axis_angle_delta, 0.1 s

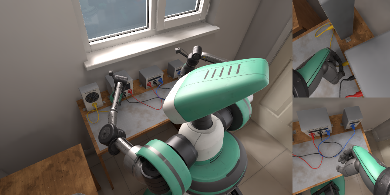R 417 -312 930, -9 55 -83, 48 -70 -52, 13, tips 15 33 124, 21 61 125, 4 61 125, -13 61 121, -28 63 109. L 642 0 796, 13 -50 -86, -14 -87 48, 0, tips 16 -39 106, 19 -53 108, 7 -45 63, -10 -43 57, -22 -42 51. Base. Camera -48 397 1648, 51 -47 -73, -67 -75 2

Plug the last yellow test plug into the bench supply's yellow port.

right position: 0.1 0.0 0.0; rotation: 0.37 0.93 0.06 0.1; gripper: 1.3; thumb: -0.1 0.0 0.0; index: 0.0 0.0 0.0; middle: 0.1 0.0 0.0; ring: 0.0 0.0 0.0; little: 0.0 0.0 0.0
left position: 0.8 -0.2 0.2; rotation: -0.20 -0.93 0.31 0.2; thumb: 0.5 -2.4 -1.9; index: 0.6 2.3 -1.9; middle: 0.0 0.0 0.0; ring: 0.0 -0.1 -0.1; little: 0.0 0.0 0.0
base: 0.0 0.0 0.0
